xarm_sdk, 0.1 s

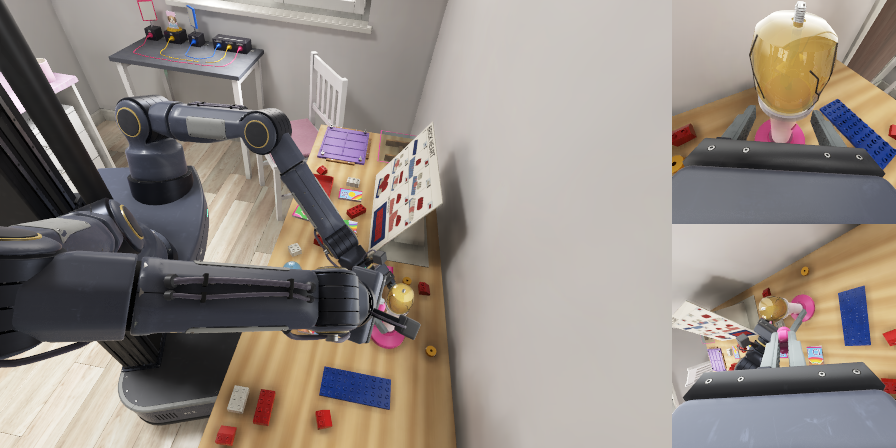R 539 -349 260, 50 35 -79, -37 -74 -56, 11. L 632 -288 84, 51 -72 -48, -82 -58 1, 80. Base. Camera 368 -629 794, 18 67 -72, 98 -17 8
right.set_servo_cartesian([539.2, -348.8, 259.9, -144.9, -13.9, -36.0])
right.set_gripper_position(83)
left.set_servo_cartesian([631.7, -288.5, 84.0, 179.3, -61.4, -54.0])
left.set_gripper_position(617)
base.move(0.0, 0.0, 0.0)

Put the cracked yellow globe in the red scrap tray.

right.set_servo_cartesian([523.6, -360.3, 260.1, -140.9, -20.6, -31.3])
right.set_gripper_position(0)
left.set_servo_cartesian([627.8, -284.9, 118.0, 179.7, -56.3, -54.3])
